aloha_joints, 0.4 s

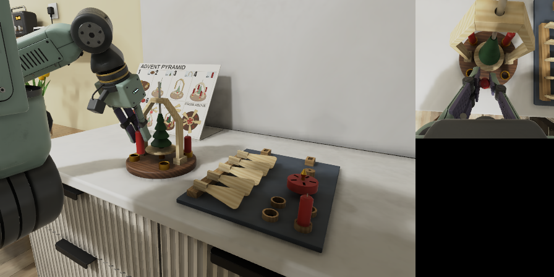R joints -83 91 53 136 81 97 132, 593 79 102, 43 -5 -90, -10 -99 0, 18. Torso joints 618. Base. Camera 101 -291 268, 89 35 -28, 37 -93 2
[-1.457, 1.594, 0.933, 2.377, 1.421, 1.686, 2.301, 0.15, 0.618, 0.000, 0.000, 0.000]

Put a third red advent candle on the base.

[-1.496, 1.545, 0.985, 2.308, 1.492, 1.681, 2.434, 0.00, 0.618, 0.000, 0.000, 0.000]
